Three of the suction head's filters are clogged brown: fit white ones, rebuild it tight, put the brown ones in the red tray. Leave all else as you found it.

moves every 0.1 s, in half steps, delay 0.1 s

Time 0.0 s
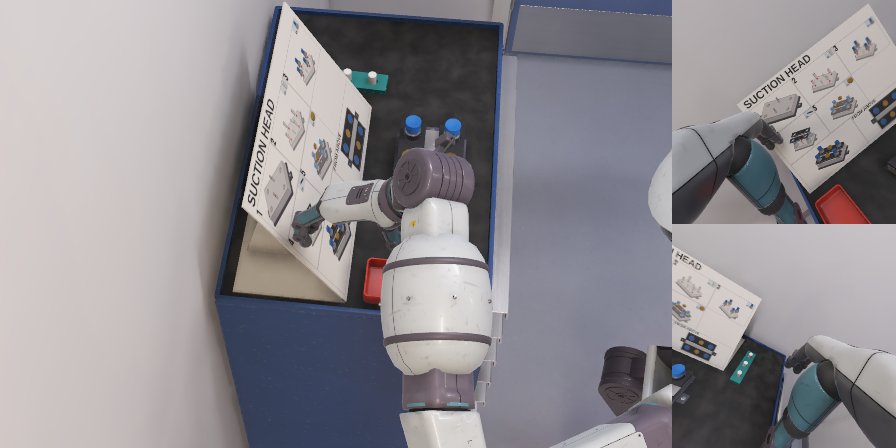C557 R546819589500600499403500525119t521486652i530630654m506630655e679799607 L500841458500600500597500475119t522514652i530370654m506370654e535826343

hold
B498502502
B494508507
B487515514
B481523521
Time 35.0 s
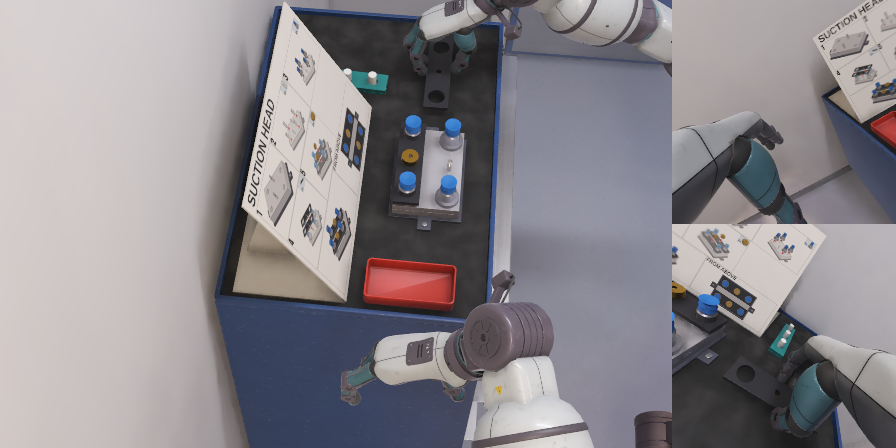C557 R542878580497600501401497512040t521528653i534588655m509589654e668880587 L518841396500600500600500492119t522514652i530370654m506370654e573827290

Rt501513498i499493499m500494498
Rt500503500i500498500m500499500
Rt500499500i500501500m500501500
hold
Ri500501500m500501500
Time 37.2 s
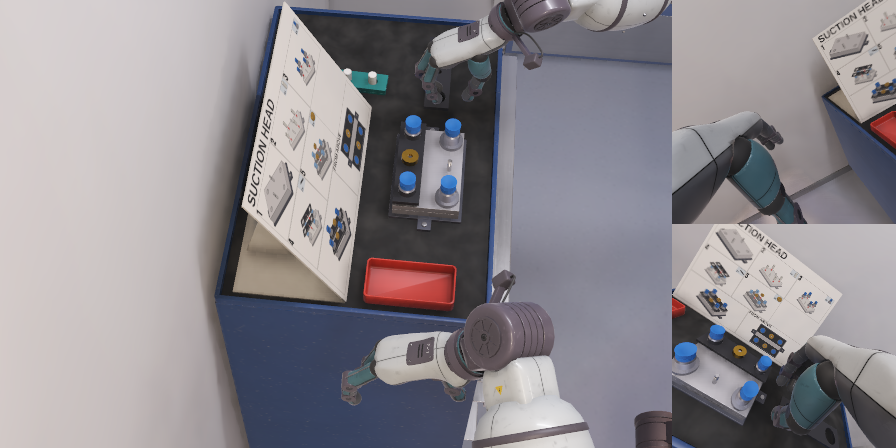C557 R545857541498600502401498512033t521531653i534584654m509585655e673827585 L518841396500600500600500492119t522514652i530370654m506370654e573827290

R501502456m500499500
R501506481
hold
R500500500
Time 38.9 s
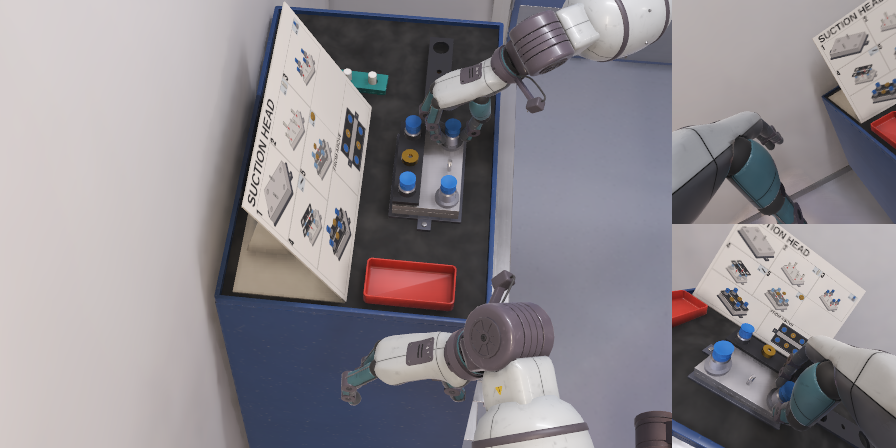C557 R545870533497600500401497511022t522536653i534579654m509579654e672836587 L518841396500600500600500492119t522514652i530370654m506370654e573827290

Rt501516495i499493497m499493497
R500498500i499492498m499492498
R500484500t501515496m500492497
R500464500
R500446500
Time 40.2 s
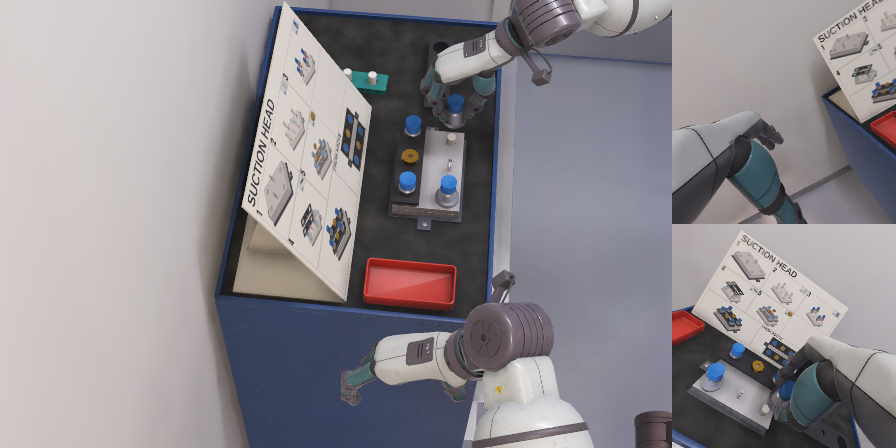C557 R545854533497600500401497511020t522538653i534578654m509578654e673823584 L518841396500600500600500492119t522514652i530370654m506370654e573827290

R500544500e495538510
R500556500e495544512
R500548500
R501530498
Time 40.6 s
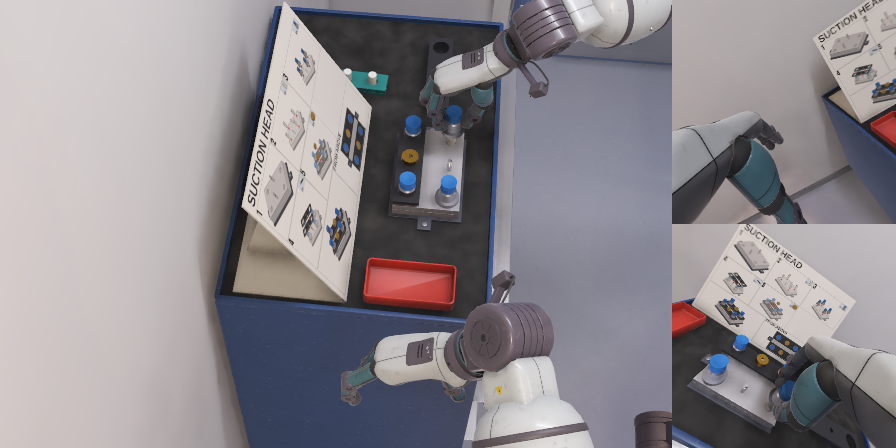C557 R545863533497600500401497511020t522538653i534578654m509578654e672831586 L518841396500600500600500492119t522514652i530370654m506370654e573826290

hold
hold
R500498500
hold
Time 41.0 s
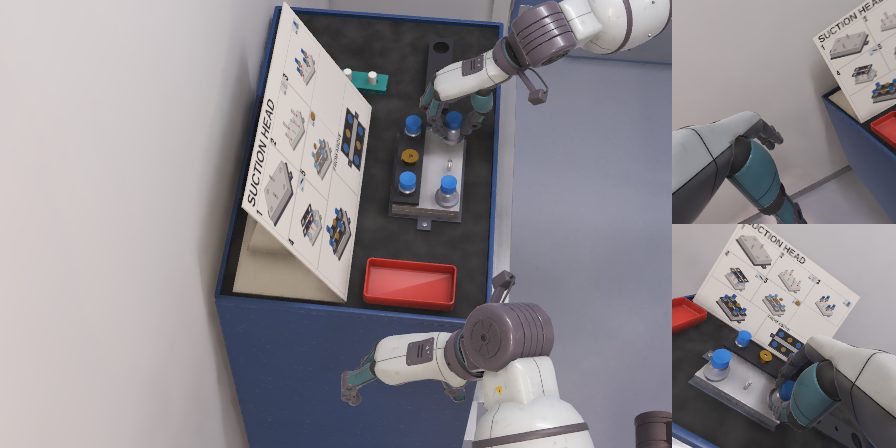C557 R545865533497600500401497511020t522538653i534578654m509578654e672832586 L518841396500600500600500492119t522514652i530370654m506370654e573826289

R499506502
R498510501
R499512498
R501510498
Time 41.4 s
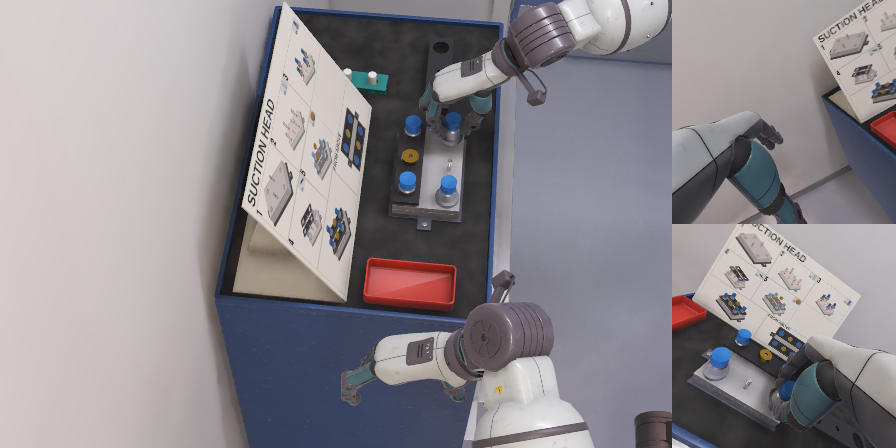C557 R545866533497600500401497511020t522538653i534578654m509578654e672832586 L518841396500600500600500492119t522514652i530370654m506370654e573827289

R502510499
R501512502
R501512502
R500512500
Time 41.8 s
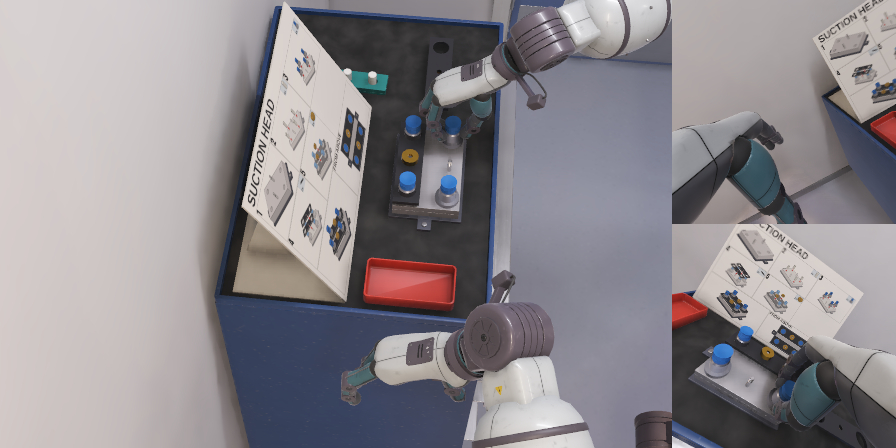C557 R545869533497600500401497511020t522538653i534578654m509578654e672835587 L518841396500600500600500492119t522514652i530370654m506370654e573826289

R500510500
R500510500
R500506500
hold
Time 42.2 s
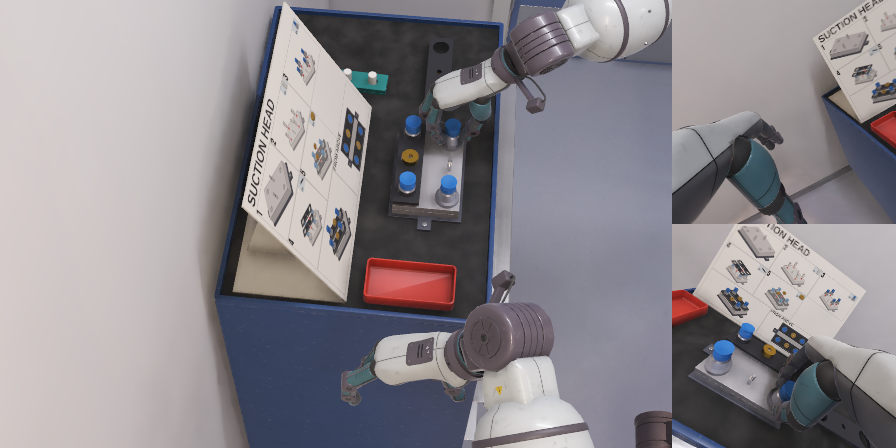C557 R545870533497600500401497511020t522537653i534578654m509578654e672837587 L518841396500600500600500492119t522514652i530370654m506370654e573826290

R500500500
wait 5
Rt500510498i499495499m500495499
Rt500502500i500499500m500499500
Rt500499500i500501500m500501500
hold
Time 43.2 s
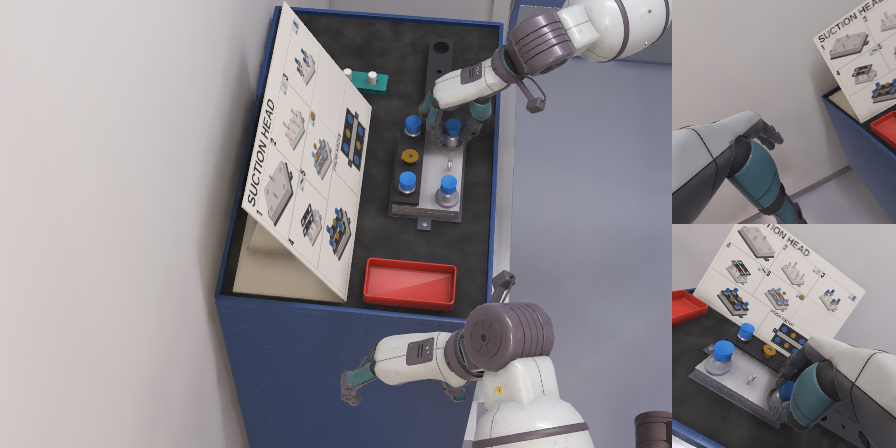C557 R545870533497600500401497511023t521536653i534579655m509579654e672837587 L518841396500600500600500492119t522514652i530370654m506370654e573826290

Ri500501500m500501500
Rt500499500i500501500m500501500
Rt500497500i500504500m500504500
Rt500495500i500505500m500505500
Rt500497500
hold
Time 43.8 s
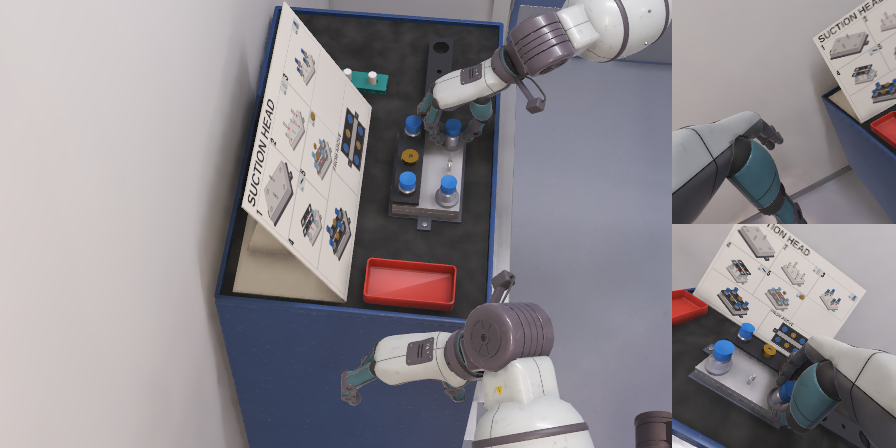C557 R545870533497600500401497511032t521531653i534584655m509584654e672837587 L518841396500600500600500492119t522514652i530370654m506370654e573826290

R500492500
R500472500
R499448496
R498432480
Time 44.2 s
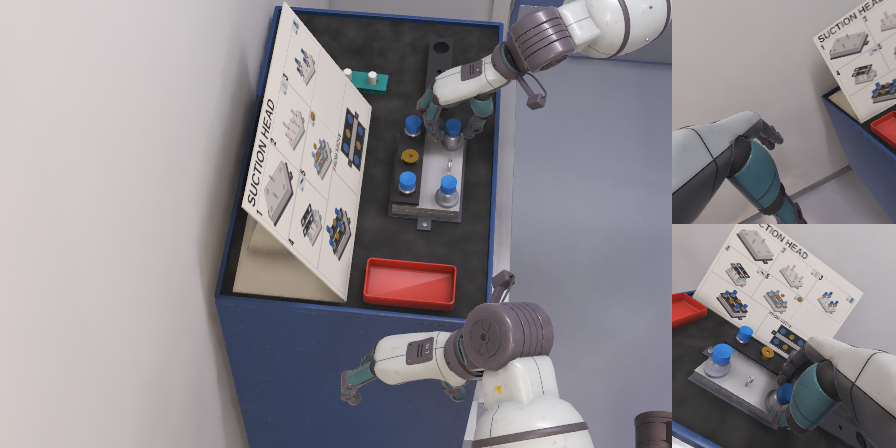C557 R545865533497600500401497511033t521531653i534585655m509585654e672831586 L518841396500600500600500492119t522514652i530370654m506370654e573826290

R495434457
R489456424
R486482400
R486494391
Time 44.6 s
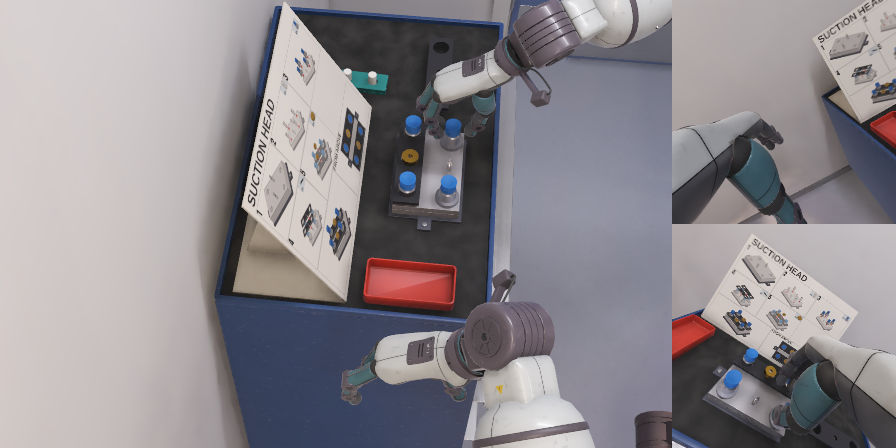C557 R544855519497600500401497512033t521531653i534585655m509585654e668809579 L518841396500600500600500492119t522514652i530370654m506370654e573826290

R489498401500500500500
R492506427
R495512456
R497510484
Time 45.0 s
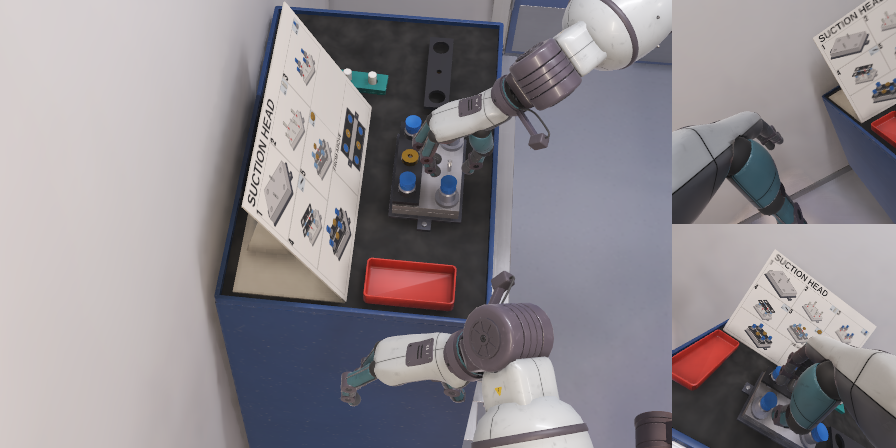C557 R542856502498600501401498512033t521531653i534585655m509585654e661794571 L518841396500600500600500492119t522514652i530370654m506370654e573826290

hold
hold
hold
R501516498
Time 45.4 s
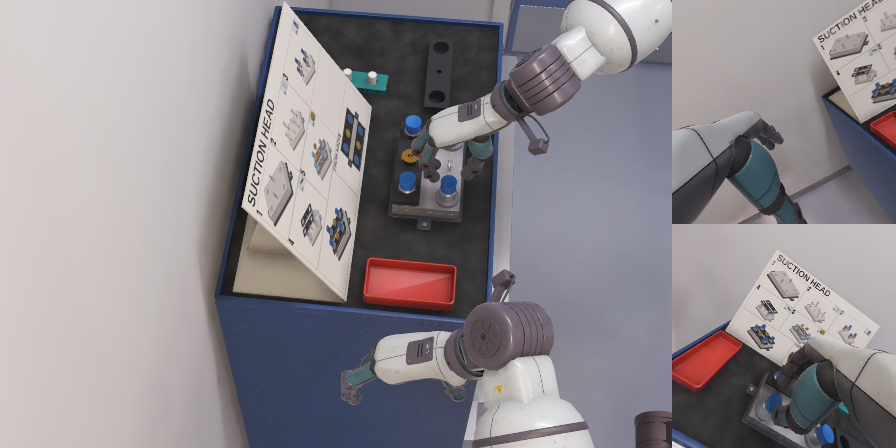C557 R542857502497600500401497512033t521531653i534585655m509585654e661794571 L518841396500600500600500492119t522514652i530370654m506370654e573826290

R503534497
R502544499
R501544502t500503500i500498500m500498500
R501544502t500506500i500494500m500495500
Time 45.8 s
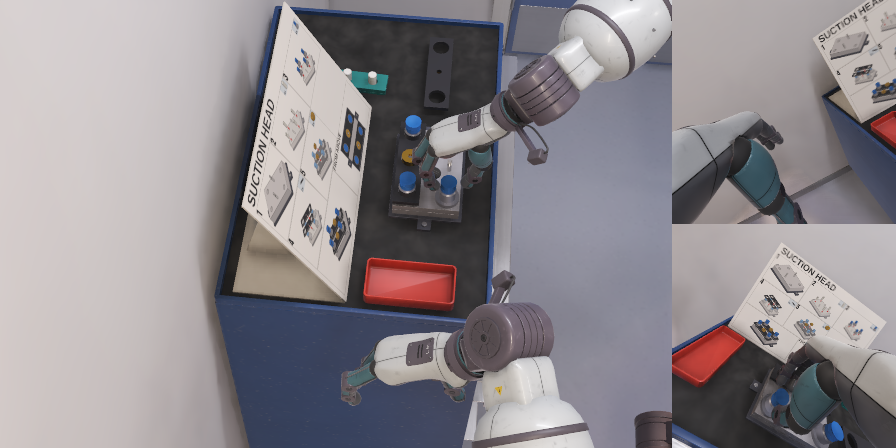C557 R542865502497600500401497512032t521532653i534584655m509585654e659796572 L518841396500600500600500492119t522514652i530370654m506370654e573826289

R500538500t500506500
R500522500t500505500i500494500m500495500
R500510500t500501500i500499500m500495500
Rt500503499i499498499m500499499
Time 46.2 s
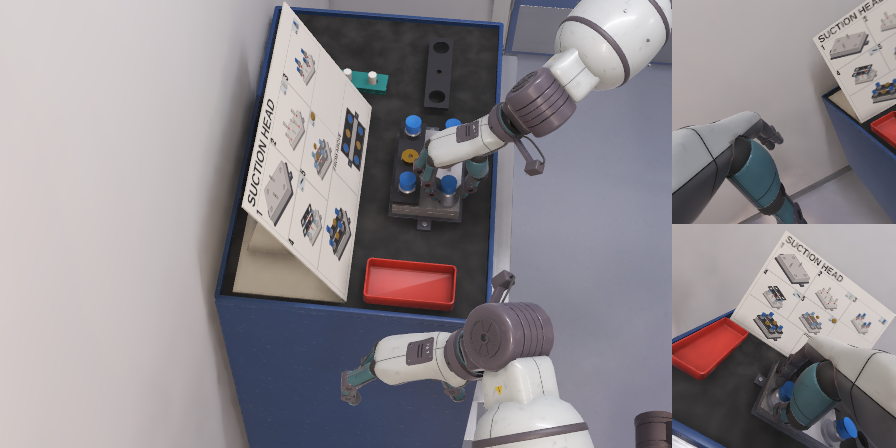C557 R542870502497600500401497512023t521536654i534579655m509580655e658798573 L518841396500600500600500492119t522514652i530370654m506370654e573826290

Rt501509497i499495498m500497498
Rt502516495i499492497m500495497
Rt501516496i499492498m500493498
R500498500
R500482500
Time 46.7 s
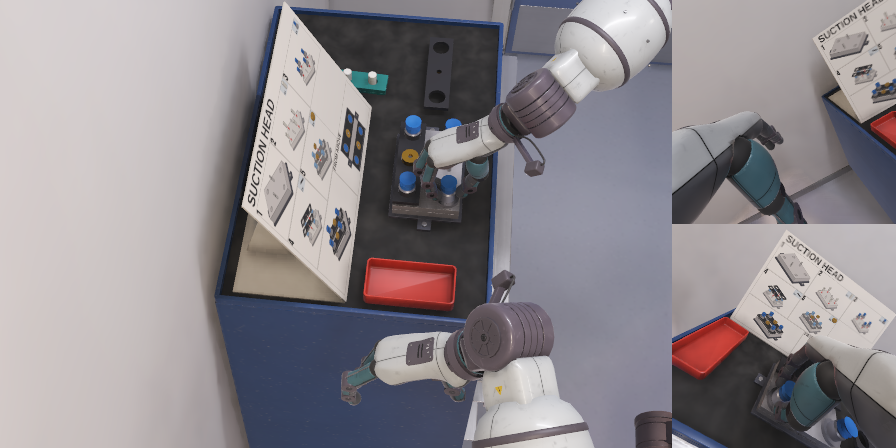C557 R542870502497600500401497512020t521538653i534578654m509579654e658798573 L518841396500600500600500492119t522514652i530370654m506370654e573826290

R500464500
R500446500m499493497
R500438500
R499440498
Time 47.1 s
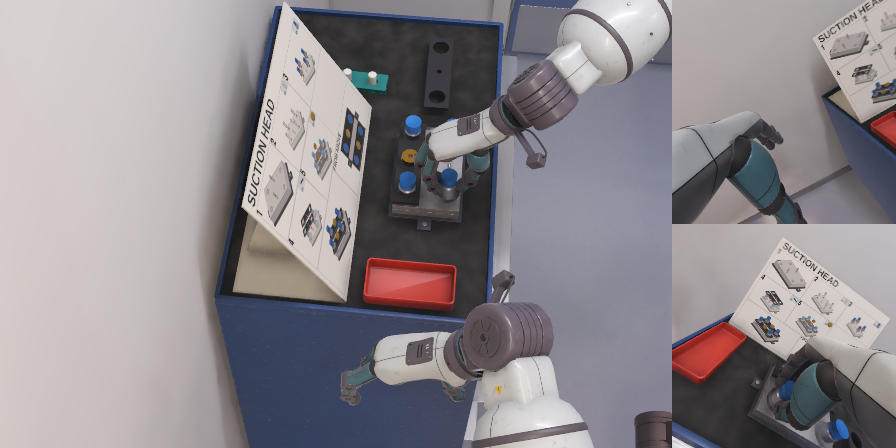C557 R542862502497600500401497512020t521538653i534578655m509579654e660795571 L518841396500600500600500492119t522514652i530370654m506370654e573826290

R500450500499500498500
R500470500
hold
hold
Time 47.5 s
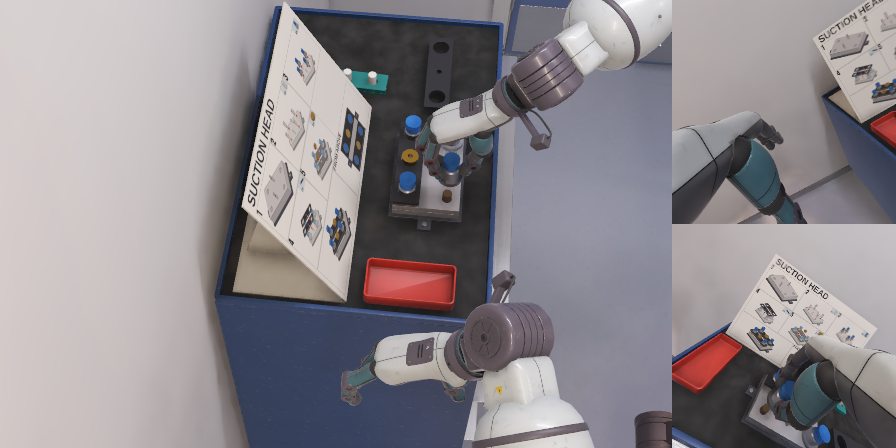C557 R542854502498600500401498511020t521538653i534578655m508579654e661793570 L518841396500600500600500492119t522514652i530370654m506370654e573826289

hold
R491512484
R481524466
R469540447
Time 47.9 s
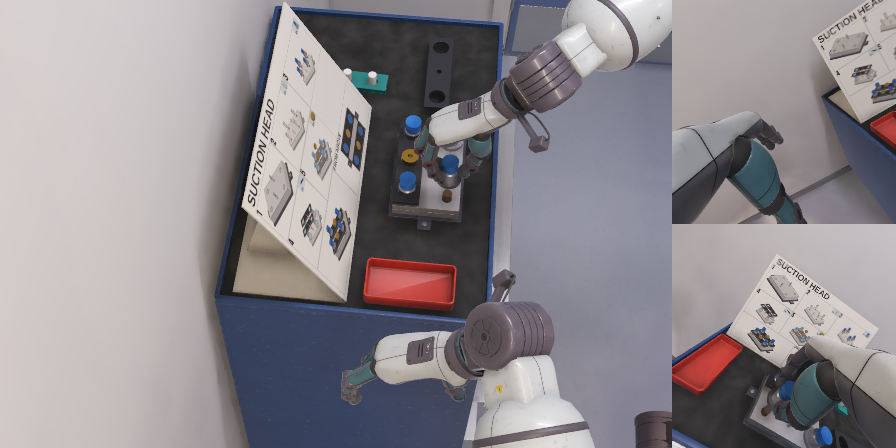C557 R541856499498600500401498512020t521538653i534578655m508579654e658790568 L518841396500600500600500492119t522514652i530370654m506370654e573826290

R463548434501500502500
R459554427
R462556430
R474556449
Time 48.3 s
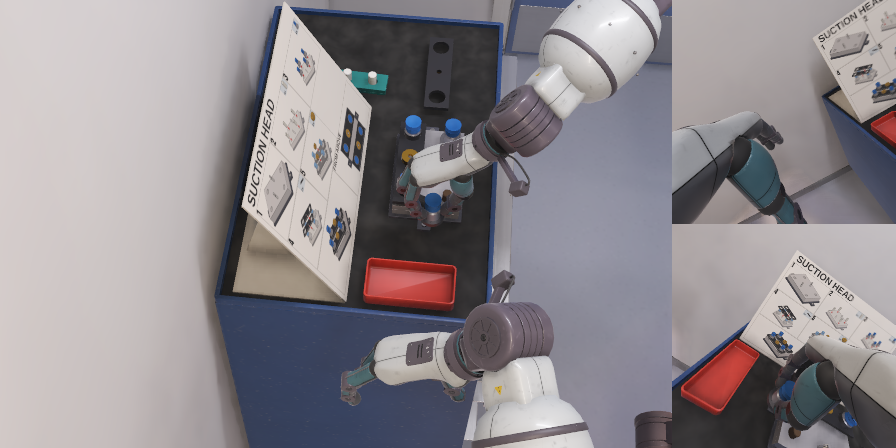C557 R533867485498600501401498512020t521538653i534578655m508579654e642781557 L518841396500600500600500492119t522514652i530370654m506370654e573826290

R486556473
R495550491
R499540498t501511497i499494498m500495498
R500522500t500504499i500498499m500498499
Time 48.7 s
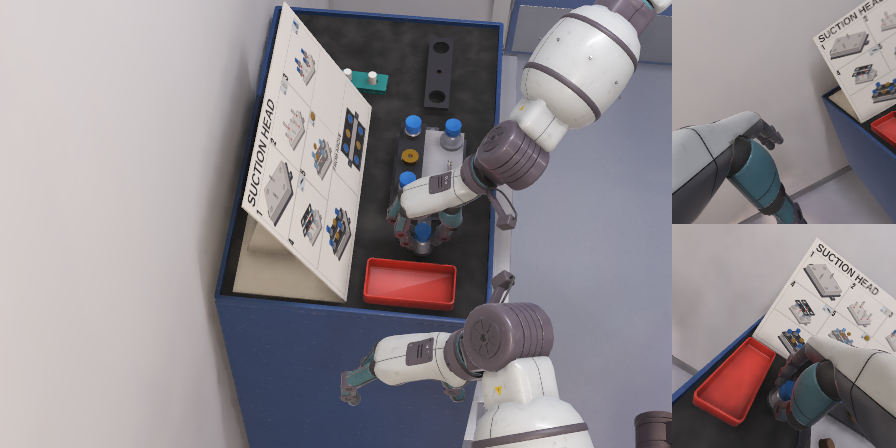C557 R531877481498600501401498512020t521538653i534578654m508579654e635781555 L518841396500600500600500492119t522514652i530370654m506370654e573826290

R500508500t500499500i500501500m500501500
hold
Rt500499500i500501500m500501500
R500502500i500501500m500501500
Rt500497500i500503500m500503500
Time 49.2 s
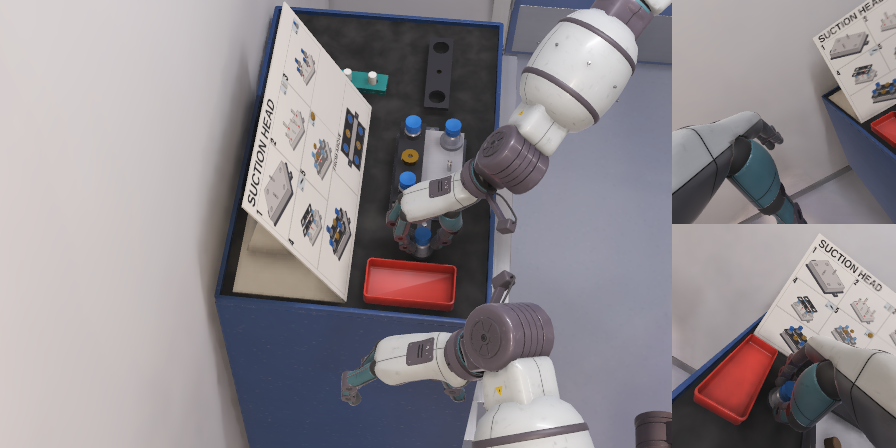C557 R531878481497600500401497512024t521536653i534580655m508581654e634781555 L518841396500600500600500492119t522514652i530370654m506370654e573826289

Rt500495500i500505500m500505500
Ri500504500m500503500
Rm500501500
R500488500
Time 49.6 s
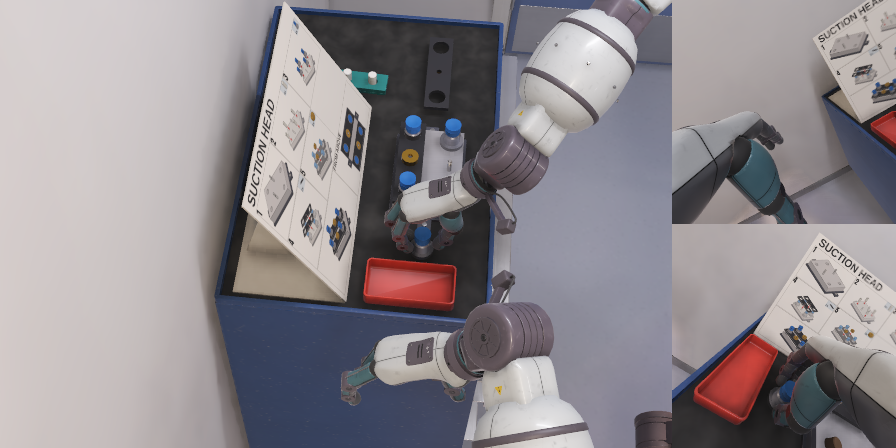C557 R531878481497600500401497512033t521532653i534585655m508585654e634781555 L518841396500600500600500492119t522514652i530370654m506370654e573826289

R500470500i499500500
R503450503
R505434509m501500500
R517438528t501504500i500497500m501497500
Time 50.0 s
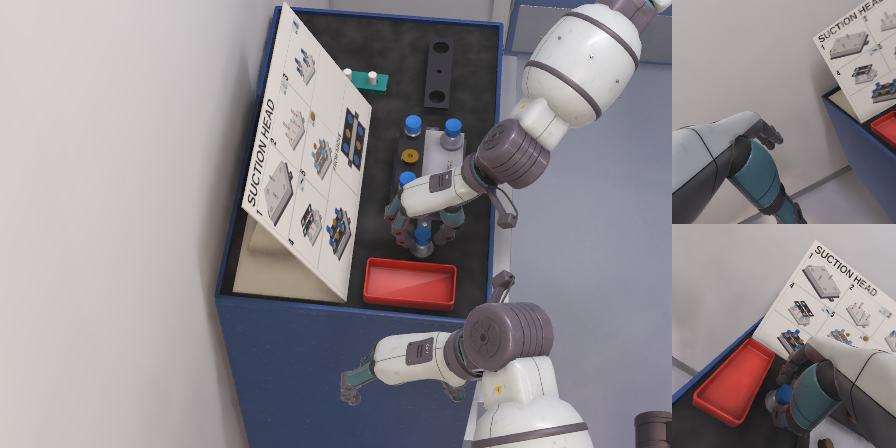C557 R531871482497600500401497512033t521531653i534585655m508585654e639780555 L518841396500600500600500492119t522514652i530370654m506370654e573827289

R532460557t501505500i500495500m500496500
R543482579m500495500
R544492583t500504500i500496500m500496500
R537500568i500498500m500499500e559566555
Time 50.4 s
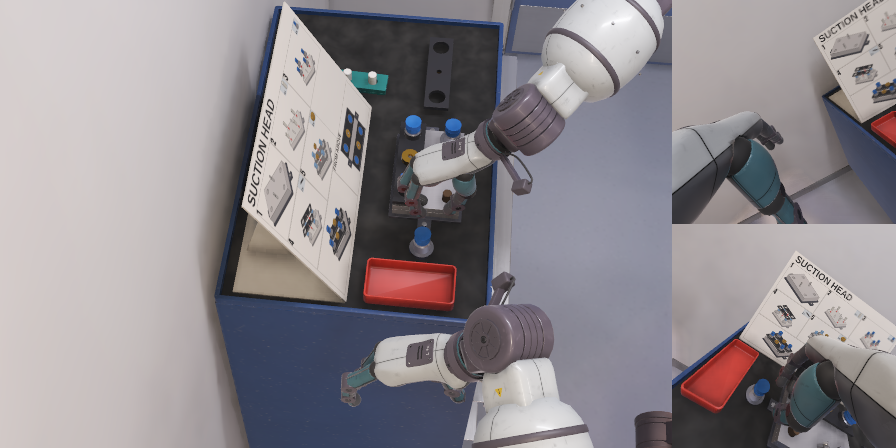C557 R538864494497600500401497512024t522536653i534580655m509580654e654789566 L518841396500600500600500492119t522514652i530370654m506370654e573827289

R524510545t500499500m500499500e537552539
R513514521t500501500i500499500
R504508507t500506498i500496499m500496499
Rt500501500i500499500m500499500
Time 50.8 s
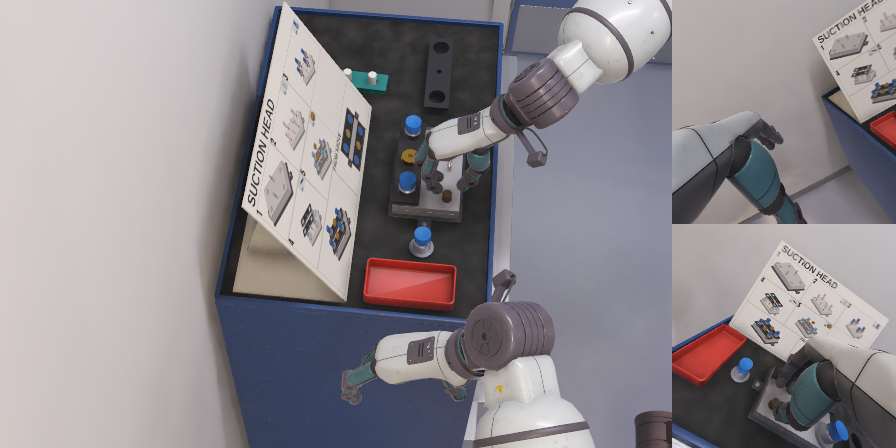C557 R542865502497600500401497512021t521537653i534578655m509579654e660797572 L518841396500600500600500492119t522514652i530370654m506370654e573827289

R500500500t500503500i500498500m500499500
Rt500497501i500502501m500501501
R500508500i500501500
R501522502
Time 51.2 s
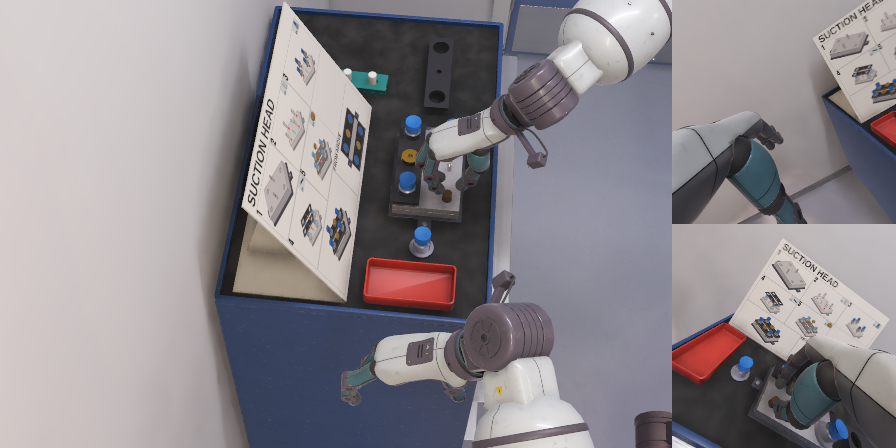C557 R542865502497600500401497512018t521539653i534577655m509578654e659796572 L518841396500600500600500492119t522514652i530370654m506370654e573827290

R501534502t500503500i500496500m500497500
R501536502t500505500m500495500
R500528500i500495500m500494500
R500514500t500504500i500494500m500494500
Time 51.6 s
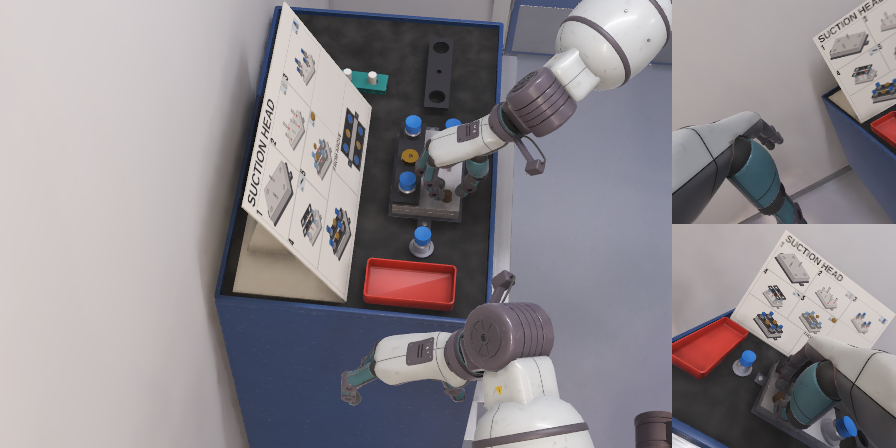C557 R542871502497600500401497512014t522540653i534575655m509575655e658798573 L518841396500600500600500492119t522514652i530370654m506370654e573827290

Rt500504500i500494500m500494500
Rt500499500i500499500m500497500
Rt500503499i499499499m500499499
Rt501507498i499498498m500498498
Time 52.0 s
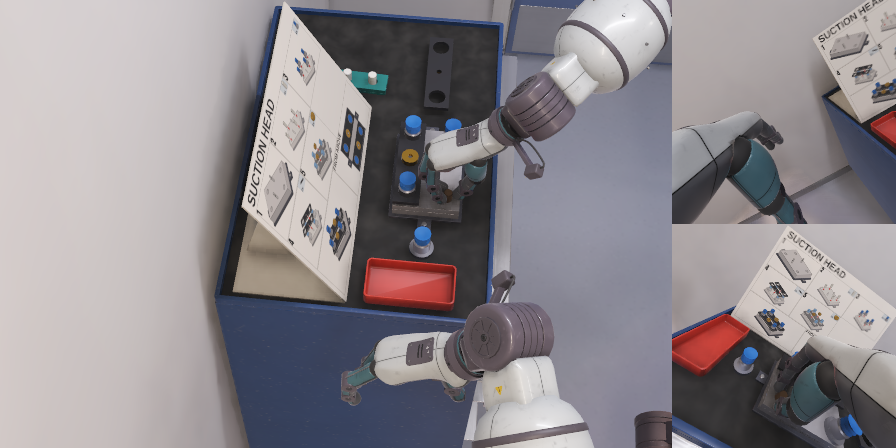C557 R542873502497600500401497512008t521542653i534571655m509570655e658799573 L518841396500600500600500492119t522514652i530370654m506370654e573827290

hold
R499490498i500496499m500497498
R499474498
R495460491
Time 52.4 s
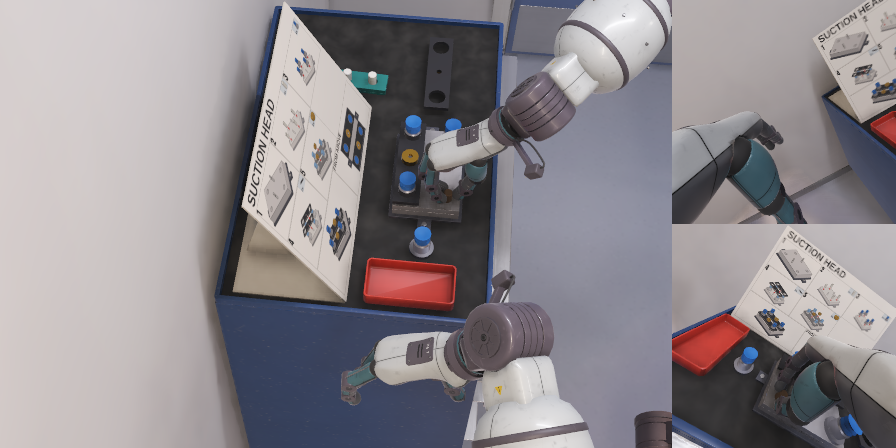C557 R542871502497600500401497512006t522544653i534571655m509570654e658798573 L518841396500600500600500492119t522514652i530370654m506370654e573827290

R488456481t500506498
R474464462
R459476439
R447488422
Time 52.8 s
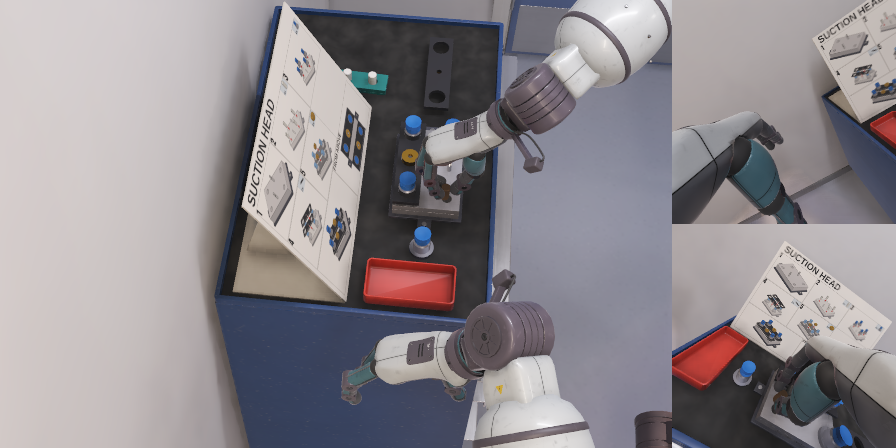C557 R539863497497600500401497512006t522544653i534571655m509570654e652788565 L518841396500600500600500492119t522514652i530370654m506370654e573826290

R442494413
R442498411t501507498i499496499m499496499e411460439
R442502413t501508498e399500464
R442508419i499495499e398520473
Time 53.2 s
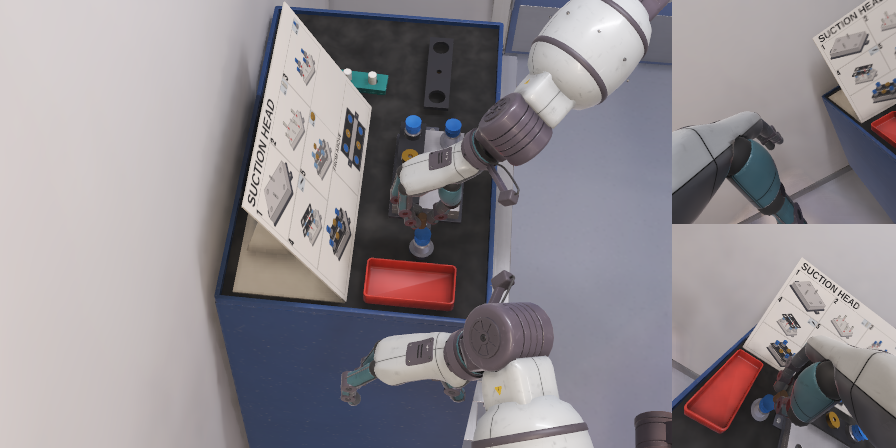C557 R527862478498600501401498512006t522544653i534571655m509570654e633779552 L518841396500600500600500492119t522514652i530370654m506370654e573826290

R443514423i499495498e399532476
R455518434t501508498e412542487
R472526456e438538496
R488524481e468522499
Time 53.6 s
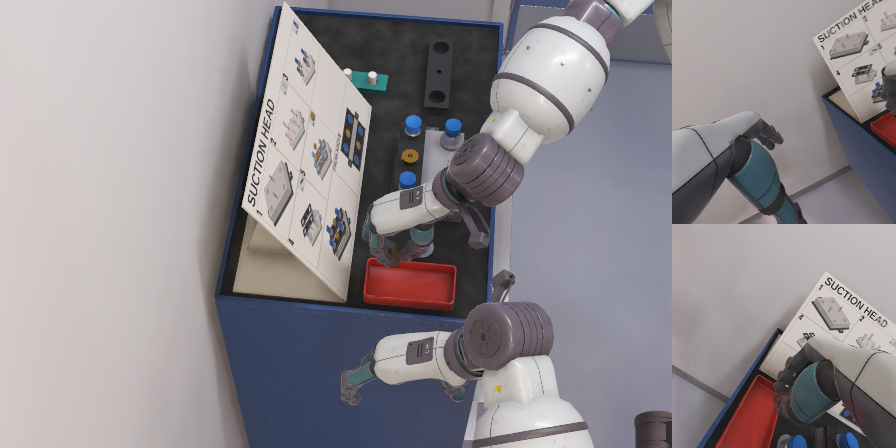C557 R517865463498600501401498512005t522545653i534570655m509570654e615786548 L518841396500600500600500492119t522514652i530370654m506370654e573827290

R498512494
hold
hold
hold
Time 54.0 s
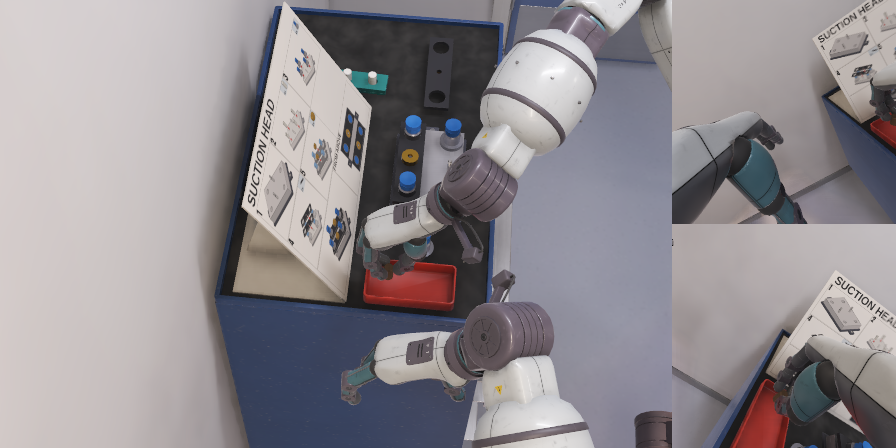C557 R516868462497600501401497512005t522545653i534570654m509570654e614787548 L518841396500600500600500492119t522514652i530370654m506370654e573826290

R496512495
R495522491e480520504
R498530492e476532509
R499530498e481532514
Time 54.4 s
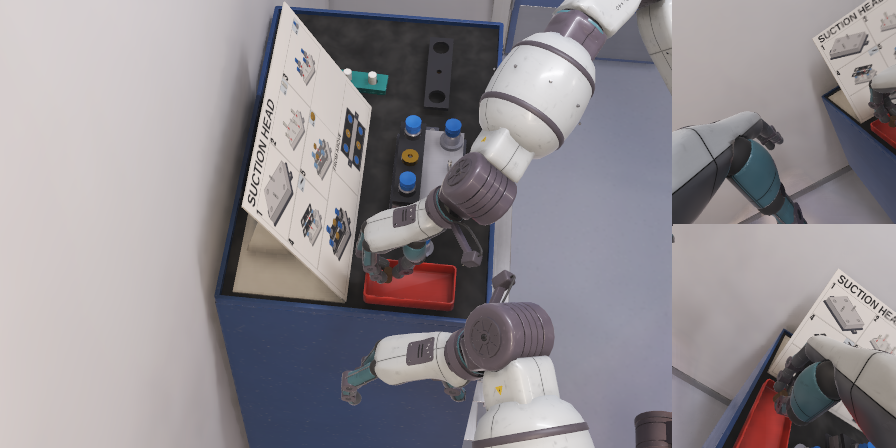C557 R516870461497600500401497512005t522545653i534570654m509570654e610790549 L518841396500600500600500492119t522514652i530370654m506370654e573826289

R500528500e488522508
R500524500t500506498i499496499m500497499
R500516500t500502500i500499500m500499500
R499508498t500499500i500501500m500501500
